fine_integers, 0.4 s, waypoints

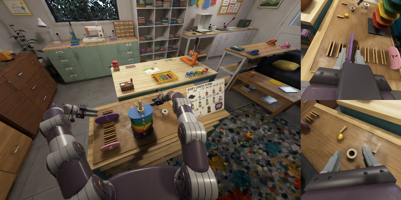R 688 -122 82, 40 65 -65, 85 -53 0, 66. L 575 337 142, 18 -79 -59, -97 -22 1, 30. Base. Camera 26 -11 759, 71 -10 -69, -14 -99 0
68847,-12212,8185,-22143,-12294,-10156,6624,57463,33664,14173,18676,-14820,9434,2976,0,0,0

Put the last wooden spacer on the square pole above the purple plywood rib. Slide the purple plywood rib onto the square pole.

69953,-10403,3235,-22070,-12282,-10292,6624,57756,30795,7705,18745,-14743,9469,2976,1,-1,0
